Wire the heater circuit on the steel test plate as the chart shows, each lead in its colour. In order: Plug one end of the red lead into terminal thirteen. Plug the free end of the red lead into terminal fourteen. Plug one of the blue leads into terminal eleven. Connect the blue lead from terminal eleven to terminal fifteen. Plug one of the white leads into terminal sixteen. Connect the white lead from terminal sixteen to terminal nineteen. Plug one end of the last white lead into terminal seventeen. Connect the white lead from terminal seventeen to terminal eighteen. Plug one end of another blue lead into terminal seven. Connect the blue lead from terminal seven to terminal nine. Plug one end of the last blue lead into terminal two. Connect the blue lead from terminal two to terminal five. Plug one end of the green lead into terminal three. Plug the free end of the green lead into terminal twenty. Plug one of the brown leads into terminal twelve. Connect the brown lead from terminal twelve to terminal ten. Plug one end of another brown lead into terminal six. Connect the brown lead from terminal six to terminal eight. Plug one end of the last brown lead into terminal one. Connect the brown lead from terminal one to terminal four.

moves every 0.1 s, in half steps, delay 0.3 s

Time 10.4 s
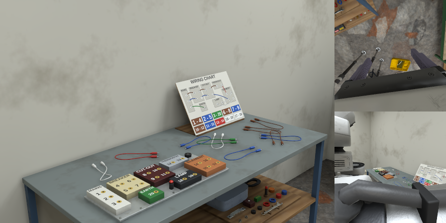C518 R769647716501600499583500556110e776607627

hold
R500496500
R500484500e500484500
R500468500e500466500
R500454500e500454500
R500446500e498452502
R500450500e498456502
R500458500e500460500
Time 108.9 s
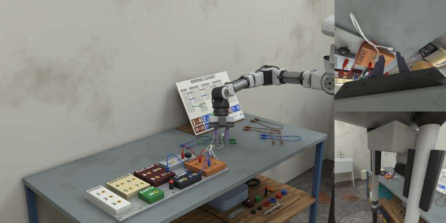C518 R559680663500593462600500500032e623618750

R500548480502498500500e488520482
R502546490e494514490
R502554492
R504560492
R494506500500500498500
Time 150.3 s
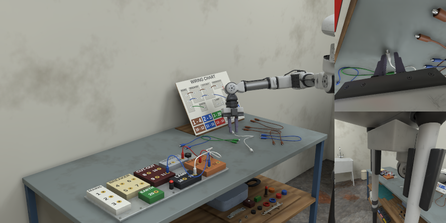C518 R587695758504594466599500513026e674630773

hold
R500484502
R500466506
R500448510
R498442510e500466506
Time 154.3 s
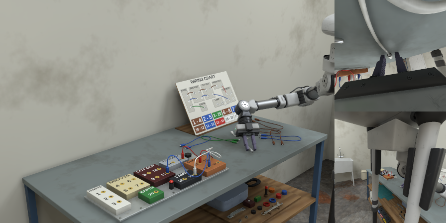C518 R599696697509567426599500512026e680651766

R500506500
R500508500
hold
hold
R500504500502498502474
R500502500
R500502500500500500500
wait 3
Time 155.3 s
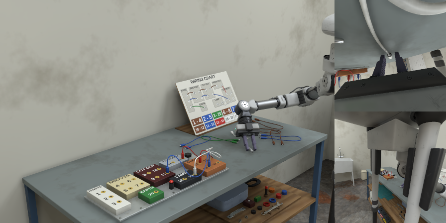C518 R599696697509567426599500513021e680651766

hold
hold
R500480500
R500452500502500500500
R502420506506500502500
R506398512510498502500e496440526
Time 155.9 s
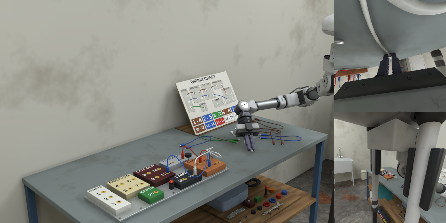C518 R599694697509567426599500512010e680651766

R508382518514498502500e493422530
R508374518516498500500e490412528
R510370520518498500500e486410522
R510370520518496502500e486404518
R510370520520496502500
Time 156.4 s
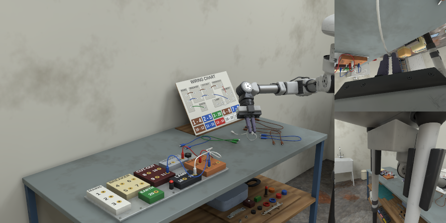C518 R600668700508574434599500513010e679634773

R508370518522496502500
R502372512528496504500
R492382502532496505500
R470428475540494507500e436384475
R451482449544494507500e413394461
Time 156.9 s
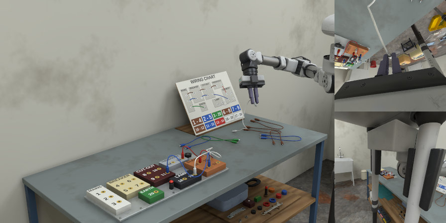C518 R602634704508587451599500516010e675607775

R441536433542494507500
R439572429536496509500
R443592431530496509500
R445600433528496506500
R447602433526496506500
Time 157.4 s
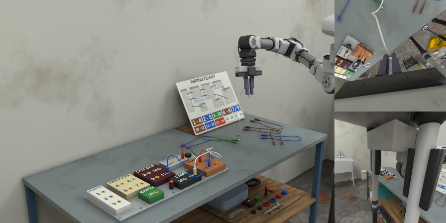C518 R591632692504599486598499521010e652585765

R447602431524496506500e395510424
R445600431524496506500e396514410
R443594427528496508500e396518394
R439578423534496509500e398520374
R435552421538496511500e408512356
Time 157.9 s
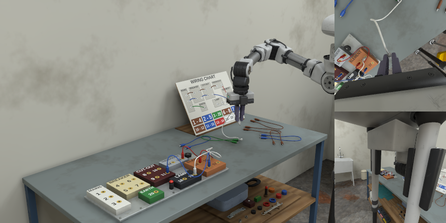C518 R576657675498600510597499525010e624585746

R435504425542494513500e429494349
R439462433546492513500e451480351
R447462441546494513500e464490357
R453490449542494513500e474510372
R469544467530496511500e480536408
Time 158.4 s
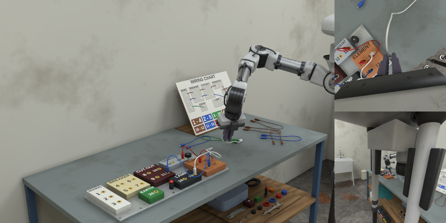C518 R560663655488590543596499529010e603585709

R484584484516498506500e483556446
R496586498506498502500e488550476
R500564500
R500532500
hold
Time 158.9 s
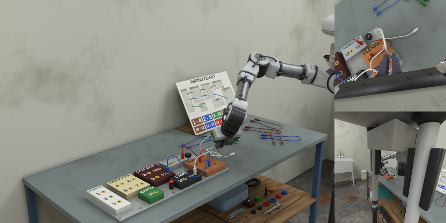C518 R553674647480576561595500532010e598594688

R500502500
hold
hold
R502510502
R502520504
R502522504
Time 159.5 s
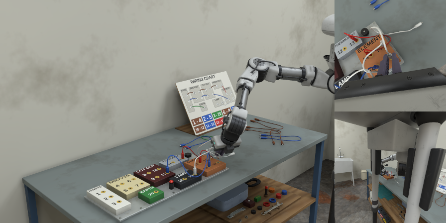C518 R553678647480576561595500532010e597597688

R500516502
R500516500
R500520500
R500526500498500500500
R502532500496500498500
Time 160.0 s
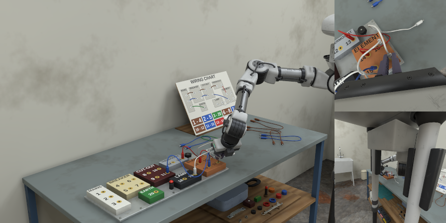C518 R553682648480577561595500532010e597600688

R502530502e500508504
R502522502
R502518500
R502512500498500496500
R502506500
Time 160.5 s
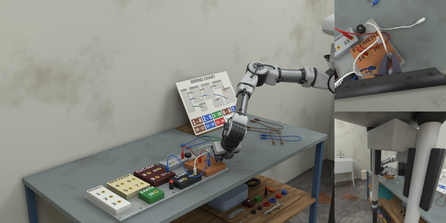C518 R553684648478576562595501532010e597600687

R502500500498500498500
hold
hold
R502498500500500498516
hold
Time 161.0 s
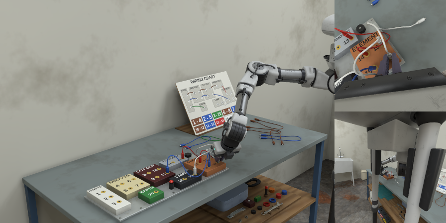C518 R553684648479576562595500532010e597600687

hold
hold
R500500500
hold
hold
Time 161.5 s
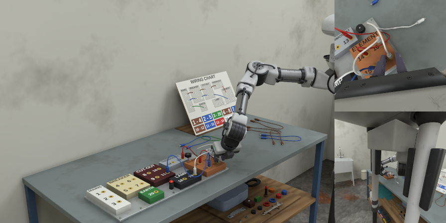C518 R553684648480576561595500532026e597600687

hold
R504484486
R509464470
R515438450e505468468
R523422440498498500500e507460468
R535424459492484498500e510446510
R544442495484470494500e513442562
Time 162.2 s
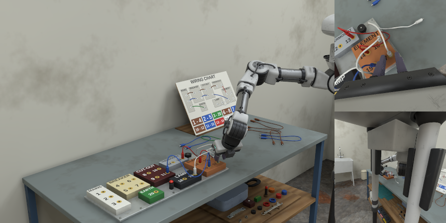C518 R554679644480576561595500532026e597597684

R547470537476458490500e518450612
R547496563474452486500e528464640
R545510577474450482500e539476651
R545514577476448480500e551486649
R543514575478448478500e560498643
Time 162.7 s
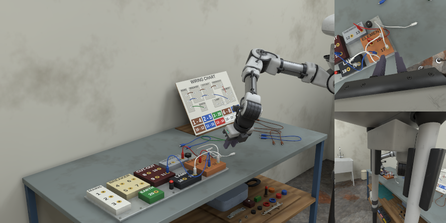C518 R565665642471584545585500553026e602584702

R543514573480448476500e568508633
R539514571482448474500e570516617
R537514569486446474500e570522603
R537514567488446472500e565524583
R535516565493446470500
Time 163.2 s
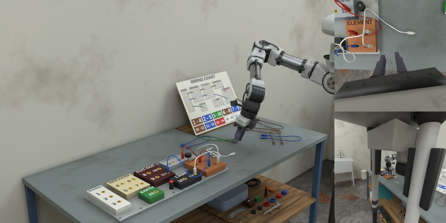C518 R576669661476596515551500586026e618584738

R533516561497446468500
R531516559499444468500
R525514548501444468500
R517514534505444468500
R508514514509444468500e459512467
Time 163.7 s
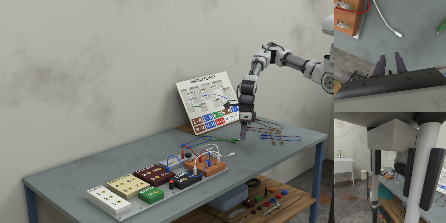C518 R585673678500600500504500600026e631591754

R496512498513444468500e441506447
R482510480515444470500
R475510464516444472500
R471512455518448476500
R473516458518454480500
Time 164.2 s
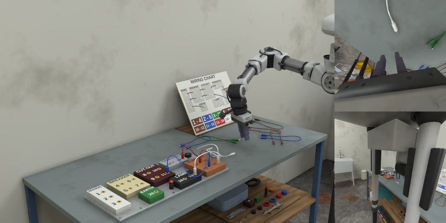C518 R587676683526596513455500589026e620595745

R479520468514466486500
R484524480510478492500e471512445
R492516490
R498506496502496500500
hold
